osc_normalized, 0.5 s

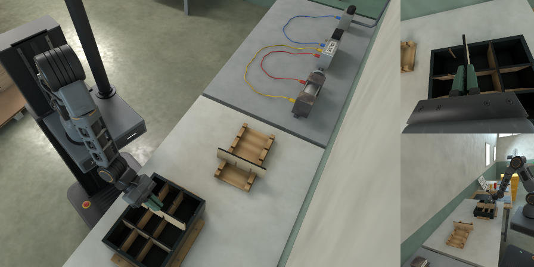R 506 2 991, 78 22 -58, 29 -96 2, 5. Base. Camera 886 -161 1933, -43 40 -81, 68 73 0

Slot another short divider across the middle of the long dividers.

[0.005, -0.004, -0.292, 0.000, 0.000, 0.000, 1.00, 0.000, 0.000, 0.000]
